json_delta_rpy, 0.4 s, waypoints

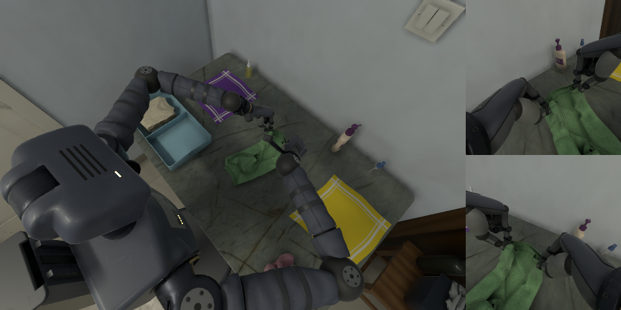R 604 -29 123, 13 37 -92, 99 2 15, 0, tips 16 41 124, 16 53 126, 7 45 63, -10 43 56, -22 42 51. L 613 74 121, 5 -40 -91, -96 24 -16, 0, tips 17 -39 124, 16 -52 126, 6 -45 63, -10 -43 56, -22 -42 51. Base. Camera 190 -210 876, 27 35 -90, 76 -65 -2

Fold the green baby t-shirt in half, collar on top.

{"right": {"position": {"x": -38.4, "y": 6.9, "z": 13.1}, "rotation": {"roll": 0.0, "pitch": -2.3, "yaw": -0.5}, "thumb": {"thumb_x": 5.5, "thumb_y": 41.6, "thumb_z": -25.4}, "index": {"index_x": 9.5, "index_y": -43.3, "index_z": -29.0}, "middle": {"middle_x": 0.0, "middle_y": -0.7, "middle_z": 0.5}, "ring": {"ring_x": -0.2, "ring_y": 0.3, "ring_z": -0.2}, "little": {"little_x": 0.7, "little_y": -0.9, "little_z": 0.6}}, "left": {"position": {"x": -37.8, "y": 6.3, "z": 13.5}, "rotation": {"roll": -0.9, "pitch": -2.5, "yaw": -0.5}, "thumb": {"thumb_x": 4.1, "thumb_y": -39.9, "thumb_z": -23.7}, "index": {"index_x": 9.9, "index_y": 41.5, "index_z": -27.9}, "middle": {"middle_x": 0.0, "middle_y": 0.8, "middle_z": 0.6}, "ring": {"ring_x": -0.1, "ring_y": -0.2, "ring_z": -0.2}, "little": {"little_x": 0.3, "little_y": 0.0, "little_z": 0.0}}}
